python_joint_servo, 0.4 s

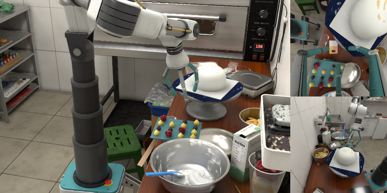R joints 87 54 -110 116 -110 56 -92, 448 -137 951, 21 18 -96, 92 -36 14, 77, tips 0 -44 200, 39 22 200, -40 23 200. Torso joints 496. Base. Camera 475 -1476 1628, -12 88 -46, 99 13 -1
arm.servo_j([1.520, 0.951, -1.915, 2.024, -1.913, 0.983, -1.611])
arm.gripper.move(0.077)
arm.move_thumb(0.000, -0.044, 0.200)
arm.move_index(0.039, 0.022, 0.200)
arm.move_middle(-0.040, 0.023, 0.200)
torso.move(0.496)
base.move(0.000, 0.000, 0.000)

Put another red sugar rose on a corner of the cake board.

arm.servo_j([1.524, 1.021, -1.930, 2.014, -1.863, 1.018, -1.665])
arm.gripper.move(0.040)
arm.move_thumb(0.000, -0.024, 0.200)
arm.move_index(0.022, 0.013, 0.200)
arm.move_middle(-0.022, 0.013, 0.200)
